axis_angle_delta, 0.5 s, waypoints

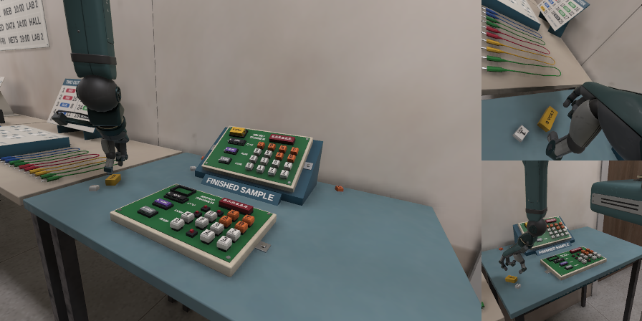R 409 363 42, -4 4 -100, 78 63 -1, 37, tips 15 11 113, 15 83 114, 7 44 74. Base. Camera 63 -249 272, 82 50 -29, 53 -85 5

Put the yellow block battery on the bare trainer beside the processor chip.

position: 0.0 1.1 -0.9; rotation: 0.43 -0.46 0.78 1.3; gripper: 3.8; thumb: -0.1 0.0 0.0; index: 0.0 0.0 0.0; middle: 0.0 0.0 0.0
base: 0.0 0.0 0.0
